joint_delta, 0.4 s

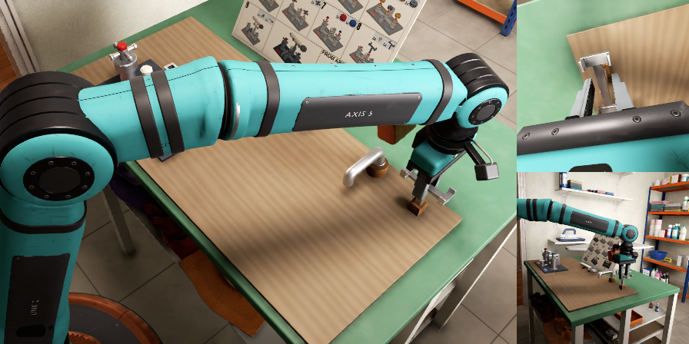R joints 20 16 87 0 77 -114, 770 -258 79, 0 0 -100, -100 -7 0, 28. Camera 198 -506 790, 39 49 -78, 79 -61 1

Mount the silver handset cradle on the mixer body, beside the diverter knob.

R500501500500500500472
